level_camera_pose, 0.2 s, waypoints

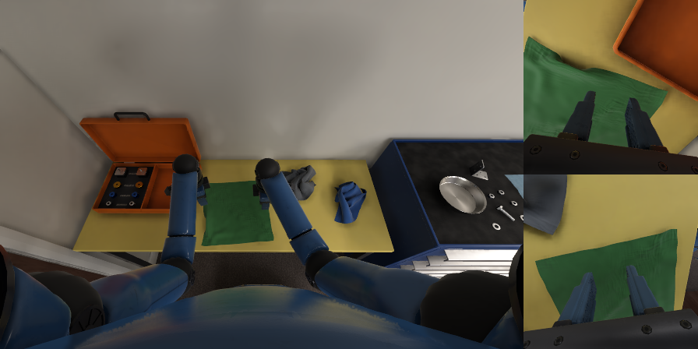R 12 785 376, -3 100 0, 8 0 -100, 42. L -238 784 393, 0 100 1, -32 0 95, 42. Base. Head 0 57. Camera 887, 0 84 54, 100 0 0
R503696344497600500508500400042 L440696348500600501468500595042 B500500500 E500500

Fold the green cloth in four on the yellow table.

R507696347500600500510500401042 L441696344500600500486500599042 B500499500
